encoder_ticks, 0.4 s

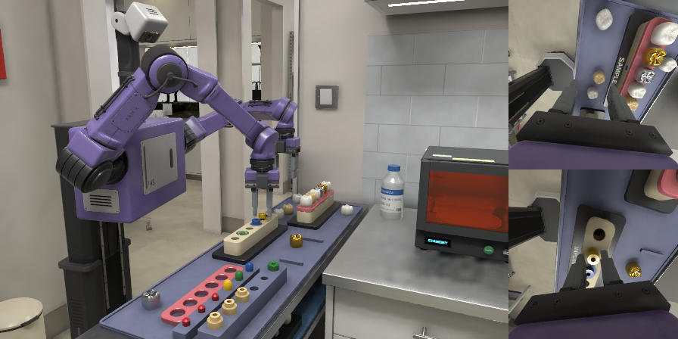R joints 145 -10 44 97 -5 -61 148, 414 53 80, -1 0 -100, 97 25 0, 29. L joints 131 70 61 119 -37 -113 -18, 427 290 139, 0 0 -100, 98 -18 0, 55. Torso joints 748. Base. Camera 716 -1052 445, -28 94 -21, 96 28 -1
3695,1933,2550,3155,1987,1350,3729,29,3534,2842,2747,3397,1632,763,1848,55,748,0,0,2048

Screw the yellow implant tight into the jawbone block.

3580,2033,2655,3154,1797,1262,3272,29,3534,2841,2747,3396,1632,762,1849,55,748,0,0,2048
